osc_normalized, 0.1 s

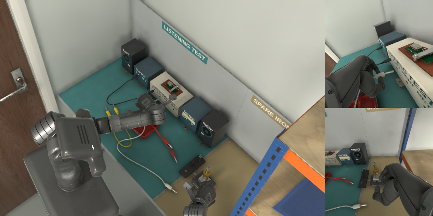R 418 -77 932, 5 64 -77, 100 -9 0, 10, tips 18 29 107, 18 65 108, 6 43 74, -10 40 66, -22 39 60. L 498 407 834, 32 26 -91, 18 -96 -21, 3, tips 20 -32 108, 19 -54 109, 6 -46 62, -10 -44 56, -22 -42 51. Base. Camera -63 -465 2311, 34 46 -82, 85 -53 5

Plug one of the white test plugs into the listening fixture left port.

[0.000, 0.000, 0.000, 0.000, 0.000, 0.000, 0.78, 0.000, 0.000, 0.000, 0.000, 0.000, 0.000, 0.000, 0.000, 0.000, 0.000, 0.000, 0.000, 0.000, 0.000, 0.000, 0.012, 0.005, 0.001, 0.005, -0.006, 0.040, 1.00, 0.000, 0.000, 0.000, 0.000, 0.000, 0.000, 0.000, 0.000, 0.000, 0.000, 0.000, 0.000, 0.000, 0.000, 0.000, 0.000, 0.000, 0.000]
